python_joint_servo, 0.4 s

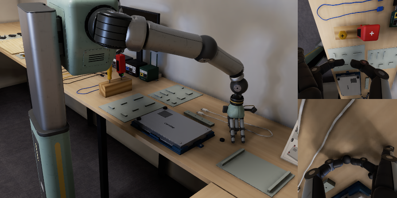R joints 78 13 -125 37 -57 20 -118, 664 -250 788, 0 -1 -100, -47 -88 1, 16, tips 0 -19 129, 23 94 136, 0 14 130, -23 95 136. L joints 140 78 -138 134 -84 7 -37, 358 377 1036, 0 0 -100, 100 0 0, 12, tips 0 16 129, 23 -103 129, 0 -14 130, -23 -103 129. Torso joints 802. Base. Camera -326 -1130 1532, 47 78 -42, 86 -50 2
right.servo_j([1.365, 0.221, -2.176, 0.639, -0.989, 0.356, -2.060])
right.gripper.move(0.016)
right.move_thumb(0.000, -0.019, 0.129)
right.move_index(0.023, 0.094, 0.136)
right.move_middle(0.000, 0.014, 0.130)
right.move_ring(-0.023, 0.095, 0.136)
left.servo_j([2.436, 1.361, -2.409, 2.347, -1.468, 0.118, -0.648])
left.gripper.move(0.012)
left.move_thumb(0.000, 0.016, 0.129)
left.move_index(0.023, -0.103, 0.129)
left.move_middle(0.000, -0.014, 0.130)
left.move_ring(-0.023, -0.103, 0.129)
torso.move(0.802)
base.move(0.000, 0.000, 0.000)

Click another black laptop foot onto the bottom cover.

right.servo_j([1.397, 0.244, -2.161, 0.692, -1.009, 0.338, -2.051])
right.gripper.move(0.013)
right.move_thumb(0.000, -0.018, 0.129)
right.move_index(0.023, 0.098, 0.133)
right.move_middle(0.000, 0.012, 0.130)
right.move_ring(-0.023, 0.098, 0.133)
left.gripper.move(0.013)
